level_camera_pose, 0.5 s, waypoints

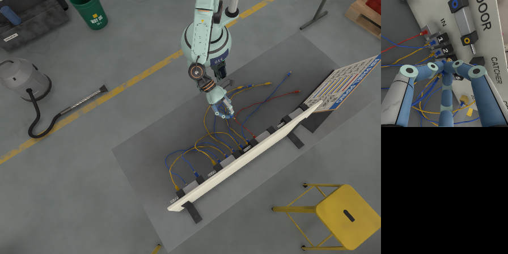R 104 964 438, 57 58 -58, -42 -39 -82, 5, tips 0 -10 145, 7 3 144, -9 12 146. Base. Camera 2083, -8 93 36, 100 8 0
R526741360557558442458461418005t500500500i500500500m500500500 B500500500

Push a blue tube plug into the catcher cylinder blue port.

R518743334548558434446460426000t500506497i499499500m505493497
